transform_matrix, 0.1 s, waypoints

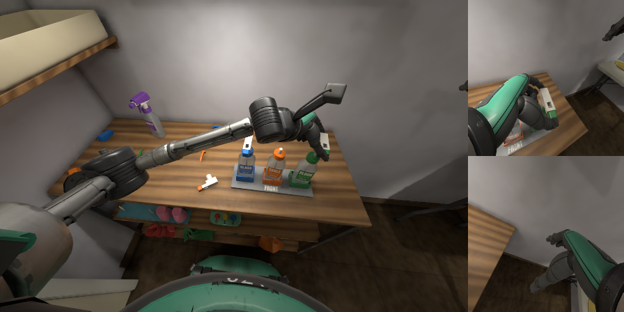R 490 -498 351, 0 0 -100, 99 -17 0, 96, tips 15 -12 123, 21 106 124, 4 106 125, -13 107 122, -28 104 102. L 427 -189 243, -13 -71 -69, -99 17 0, 49, tips 15 -4 124, 15 -92 125, 6 -45 63, -10 -43 56, -22 -41 51. Base. Camera 127 9 545, 62 8 -78, 11 -99 -1
right matrix: 0.172 0.985 -0.002 0.490 0.985 -0.172 0.001 -0.498 0.001 -0.002 -1.000 0.351; gripper: 0.096; thumb: 0.015 -0.012 0.123; index: 0.021 0.106 0.124; middle: 0.004 0.106 0.125; ring: -0.013 0.107 0.122; little: -0.028 0.104 0.102
left matrix: -0.114 -0.985 -0.126 0.427 -0.679 0.170 -0.715 -0.189 0.726 0.004 -0.688 0.243; gripper: 0.049; thumb: 0.015 -0.004 0.124; index: 0.015 -0.092 0.125; middle: 0.006 -0.045 0.063; ring: -0.010 -0.043 0.056; little: -0.022 -0.041 0.051
base: 0.000 0.000 0.000

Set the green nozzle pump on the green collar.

right matrix: 0.173 0.985 0.000 0.490 0.985 -0.173 0.000 -0.498 0.000 0.000 -1.000 0.350
left matrix: -0.118 -0.985 -0.122 0.427 -0.703 0.170 -0.691 -0.189 0.701 0.005 -0.713 0.223; gripper: 0.034; thumb: 0.015 -0.025 0.123; index: 0.016 -0.071 0.125; ring: -0.010 -0.042 0.056; little: -0.021 -0.041 0.051
